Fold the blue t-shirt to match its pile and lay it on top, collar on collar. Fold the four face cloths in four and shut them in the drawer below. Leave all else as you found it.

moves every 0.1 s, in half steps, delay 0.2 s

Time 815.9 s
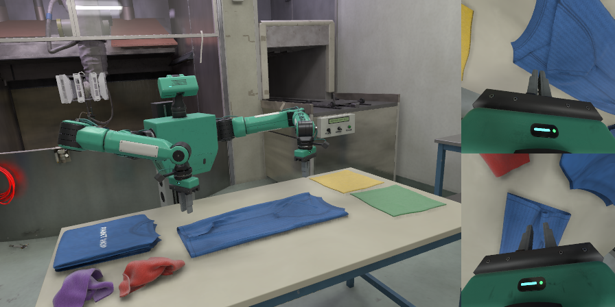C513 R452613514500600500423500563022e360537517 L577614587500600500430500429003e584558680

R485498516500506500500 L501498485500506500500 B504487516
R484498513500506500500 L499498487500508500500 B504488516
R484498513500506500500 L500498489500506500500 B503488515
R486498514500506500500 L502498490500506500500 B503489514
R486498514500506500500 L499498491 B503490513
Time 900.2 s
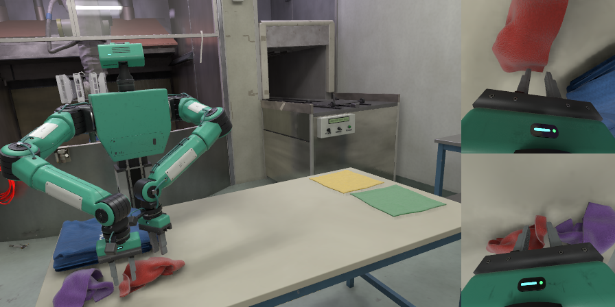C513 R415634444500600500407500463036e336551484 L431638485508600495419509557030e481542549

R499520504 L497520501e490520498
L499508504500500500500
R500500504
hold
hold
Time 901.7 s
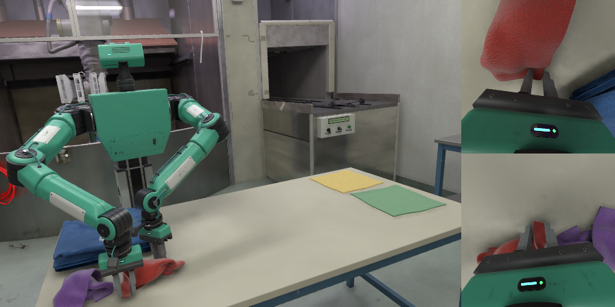C513 R415642444500600500407500463024e337554485 L430644484508600495418509557019e479545549

hold
R501498503498500499497 L500504504502500501497
hold
R499496502500500500497 L499506504502500501497
hold
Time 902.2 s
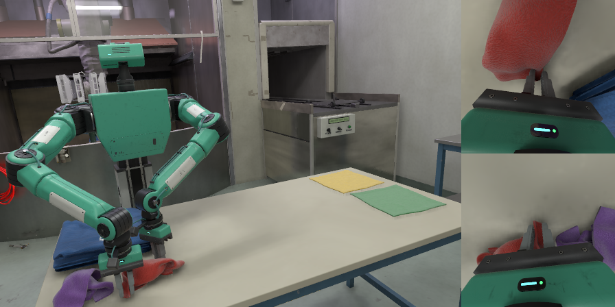C513 R415642444500600500407500463018e337554485 L430644484507600495418509557014e480545549

R501498503500500500497 L500504506500500500497
hold
R499498502500500500497 L500506504
R499498502500500500496 L500506504501500503497
R499498502500500500497
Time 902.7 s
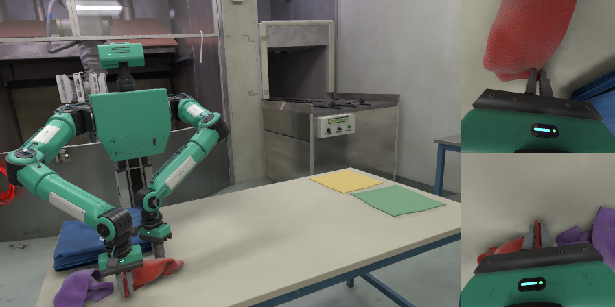C513 R415642444500600500407500463009e337554485 L430644484508600494418510557008e479545549

R501498503
R501498503500500500497
L500506506500500500497
hold
R499498502500500500504 L499506504502500501500
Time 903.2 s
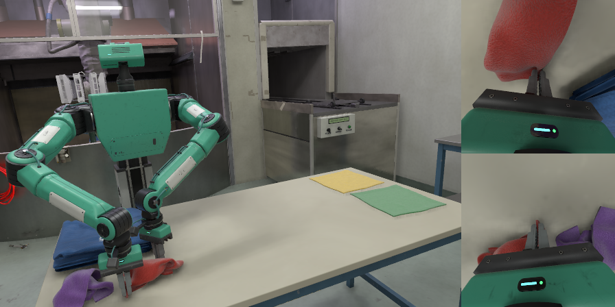C513 R415642444500600500407500463003e337554485 L430644484507600494418509557004e480545549

L499506504502500501504
hold
hold
R501488503500502500500 L500496504
R501476503500506500500 L502484505501502503500
R499460504500510500500 L505468504503502503500
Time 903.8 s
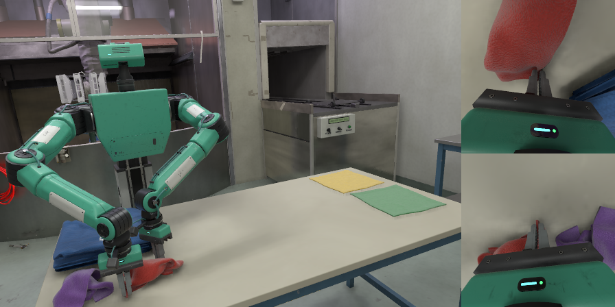C513 R415642444500600500407500464004e337554485 L430644484507600495418509557005e480545549

R498448506500516500500 L507450505504502506500
R500434506500520500500 L509434505504504506500
R499426508500522500500 L514428508504506506500e526460510
R498422510500524500500 L515426510504506506500
R498424512499526502500 L518426509504506506500
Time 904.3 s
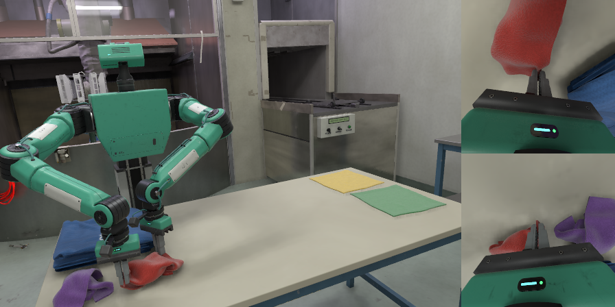C513 R414629444500600500403500477004e332546483 L431632485503600497420504560004e486537551

R499426513499528502500 L522426510503506503500
R503430514500528500500e501484496 L527428514501508503500e528462517
R508432518500530500500e503468497 L530430516502508501500e527458519
R509436521500530500500e508460497 L532432516502508501500
R515434523500530500500 L535434520500508500500
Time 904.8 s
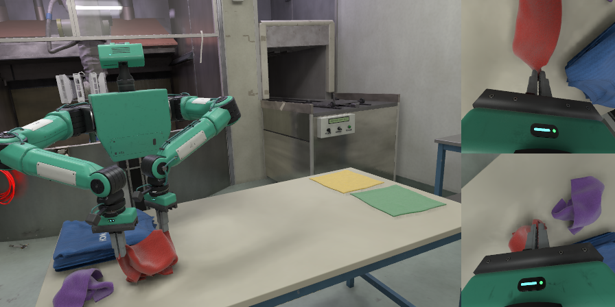C513 R415610447500600500400500502004e328537482 L437613488500600499424500565004e494525556

R519438524502530501500 L539436521500508500500
R520442527500528500500 L541440522500508500500
R521444529500528500500 L545440523500510500500
R522448532500530500500 L546444526502510501500
R521452534500530500500 L548446527502510501500e531474535
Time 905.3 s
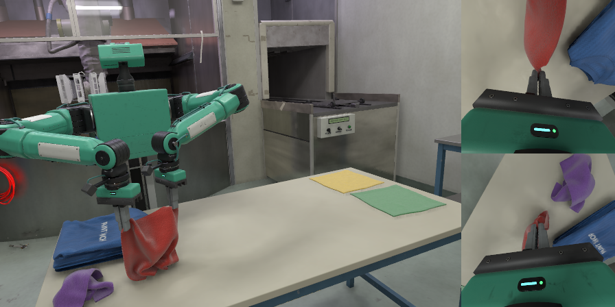C513 R419593453500600500404501529003e330528481 L447596492500600499429500570004e504516565

R525454542500528500500 L549450529500510500500e531472537
R528454549500526500500 L552452532500510500500e535478543
R530456556499526502500 L555458536500510500500e533484542
R531460559500524500500 L553460539500510500500
R532464561502522501500 L552462543501512498500
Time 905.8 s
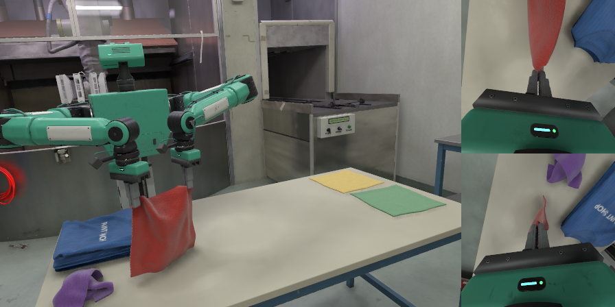C513 R426581464500600500415501553003e334522482 L461582500499600500436500577004e514509577

R532468563502520501500 L551464545501512498500
R534470564500520500500 L551468545500510500500
R534472564500520500500 L551470547502510501500e531494554
R533474566500520500500 L550472549502510501500e528492556
R533478566500520500500 L552474550500510500500e526492557
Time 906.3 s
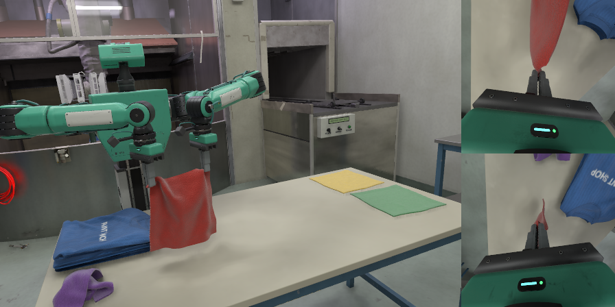C513 R435572481500600500428500569003e342517483 L476573511500600499444500583004e524506592

R532480568500520500500 L551478551500510500500
R534484568500520500500 L551482551500510500500
R535488567501520498500e542482514 L553486552501510498500
R535490567501518498500e546486515 L553490552501510498500
R532490568500518500500 L550492553500510500500
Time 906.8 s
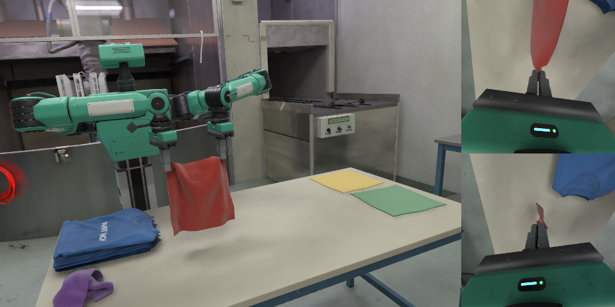C513 R445567499500600500442500582003e353513486 L490568525499600500452500587004e531506610

R532494568500516500500 L550492553500508500500
R535494567500516500500 L550492553500508500500
R533494566501516498500 L548494554501508498500e510512557
R529496558501514498500 L541496550501508498500e507506554
R522496549500512500500 L534496541502506501500
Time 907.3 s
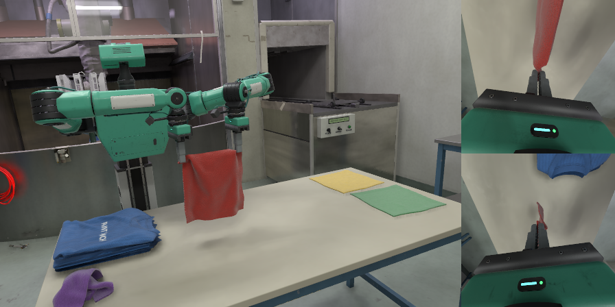C513 R455566517500600500456500590003e366510491 L505566539499600499459500591004e536510629

R514498535500508500500 L524496528502504501500
R509498522500504500500 L514498518501504498500
R502498511 L505498510
R499498504501502498500
hold
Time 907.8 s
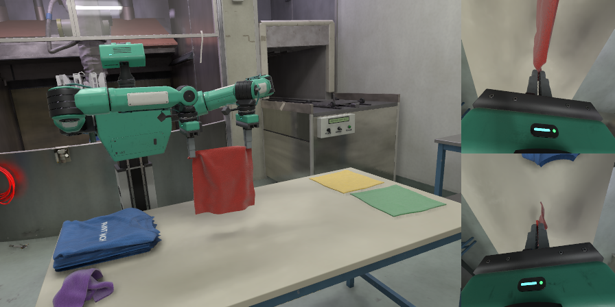C513 R460566527500600500463500593003e372509495 L513566548500600500463500593004e537512637

hold
hold
hold
R493498502
L496498500
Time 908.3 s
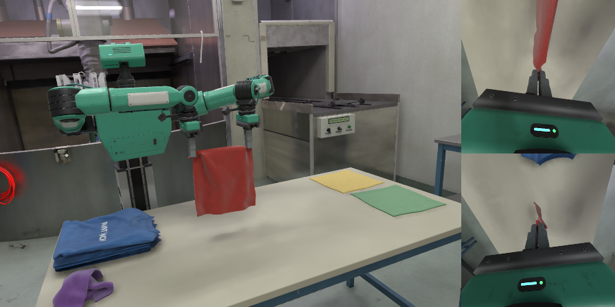C513 R461566527501600500464500593003e372509494 L513566548500600500463500593004e537512637

R494498500
hold
hold
R497500501
hold
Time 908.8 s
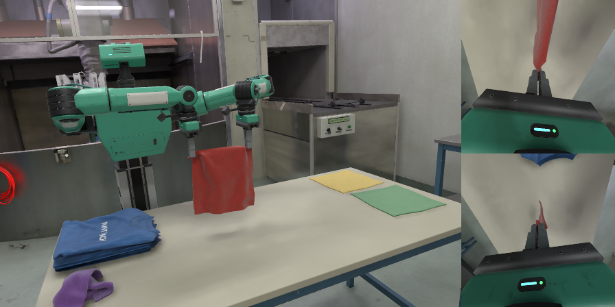C513 R460566527501600500464500593003e372509494 L512566548500600500463500593004e537512637

hold
hold
hold
hold
hold
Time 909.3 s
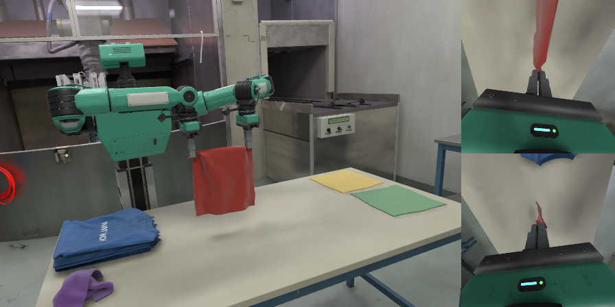C513 R460566527501600500464500593003e372509494 L512566548500600500463500593004e537512637

hold
hold
hold
hold
hold
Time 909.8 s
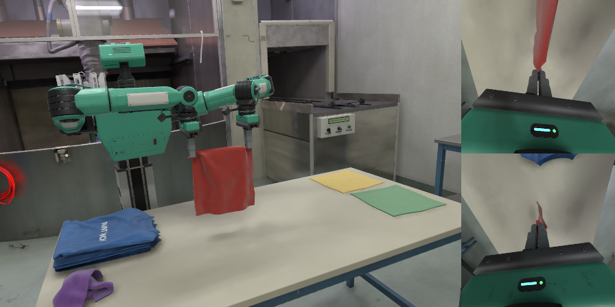C513 R460566527501600500464500593003e372509494 L512566548500600500463500593004e537512637

hold
hold
hold
hold
hold
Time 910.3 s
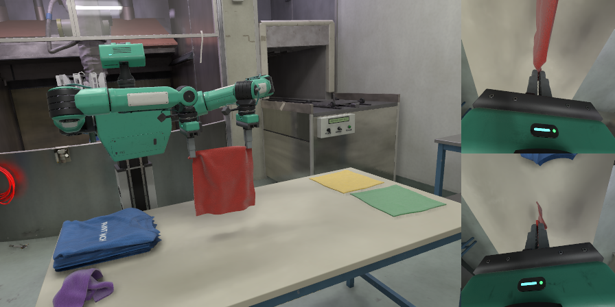C513 R460566527501600500464500593003e372509494 L512566548500600500463500593004e537512637

hold
hold
hold
hold
hold
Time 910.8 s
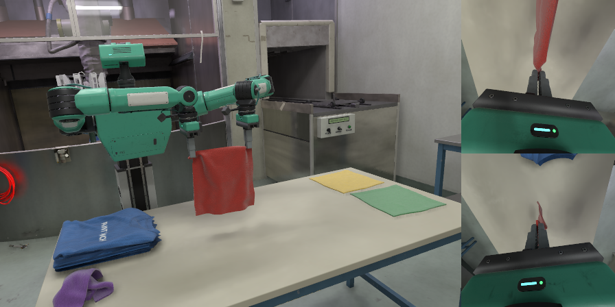C513 R460566527501600500464500593003e372509494 L512566548500600500463500593004e537512637

hold
hold
hold
R493502506 L493500506
R491506514 L491506512
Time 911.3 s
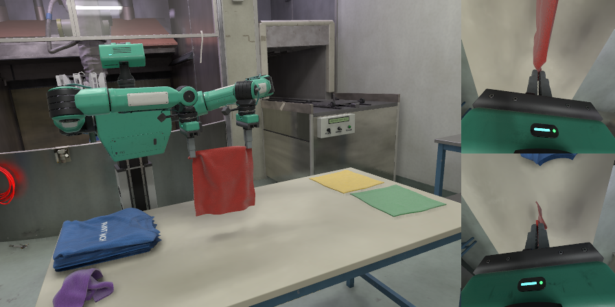C513 R460566527501600500464500593003e372509494 L512566548500600500463500593004e537512637

R488512521 L490512522
R488520527 L488520527
R486530531 L485528533
R486536531 L485536533
R486544525502500501500 L488544525
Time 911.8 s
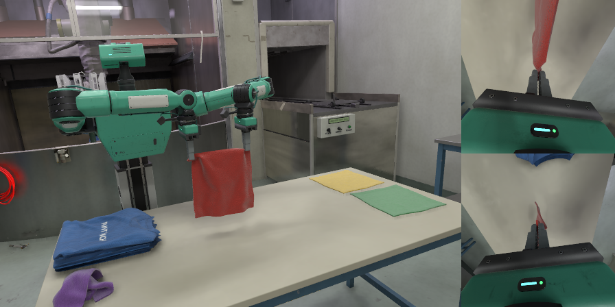C513 R458571532501600500464500593003e372511494 L510571553500600500463500593004e537515642

R491548514 L493548512502500501500
R498548493502500501500 L498548495504500501500e502506484
R506546479504500501500 L506544479504500501500
R509540469506502502500 L509540469504500501500
R511536466 L511538466504500501500
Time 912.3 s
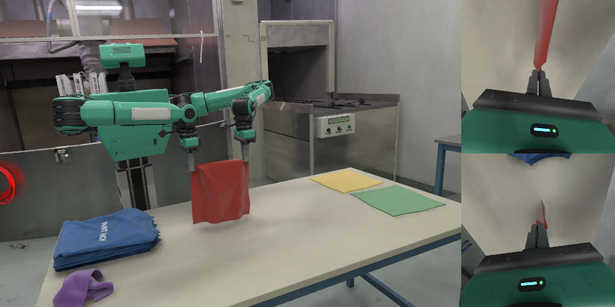C513 R457584533499600502463498593003e373519493 L510584554499600502463498593004e538518641

R511534466504500501500 L512534464
R511536466 L511534466502502501500
R511536466504500501500 L513534466504500501500
R511536466504500501500 L512534464506500502500
R512534464504500500500 L512534464e494504448
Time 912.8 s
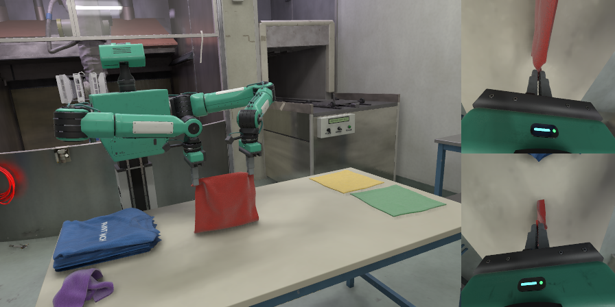C513 R461594524497600506464494593003e374526493 L514594545497600506463494593004e538520630

R512534462504500500500 L512534464504500500500
R512532462506500502500 L512532464504500501500
R512532464506500502500 L512532464504500501500
R512532464504500501500 L514532463504500501500
R512534464504500501500 L514532463504500501500
